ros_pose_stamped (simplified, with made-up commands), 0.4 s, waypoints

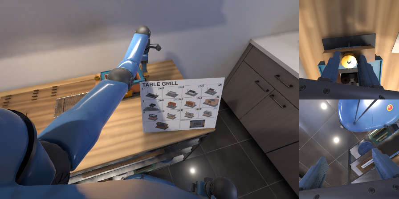R 175 -213 839, 0 0 -100, 0 100 0, 94. L 744 208 1019, 0 0 -100, -97 -25 0, 38. Base. Camera 102 17 1589, 57 14 -81, 24 -97 0
right_pose: {position: {x: 0.1747, y: -0.2135, z: 0.8388}, orientation: {x: 0.001, y: -1.000, z: -0.001, w: 0.000}}
right_gripper: {position: 0.0940}
left_pose: {position: {x: 0.7435, y: 0.2079, z: 1.0187}, orientation: {x: 0.791, y: -0.612, z: -0.001, w: 0.002}}
left_gripper: {position: 0.0383}
base: {forward: 0.0000, left: 0.0000, turn_left: 0.000}

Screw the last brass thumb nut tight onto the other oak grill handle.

right_pose: {position: {x: 0.1746, y: -0.2134, z: 0.8389}, orientation: {x: 0.001, y: -1.000, z: -0.001, w: 0.000}}
left_pose: {position: {x: 0.7436, y: 0.2079, z: 1.0190}, orientation: {x: 0.791, y: -0.612, z: -0.001, w: 0.002}}
left_gripper: {position: 0.0193}
base: {forward: 0.0000, left: -0.0001, turn_left: 0.000}
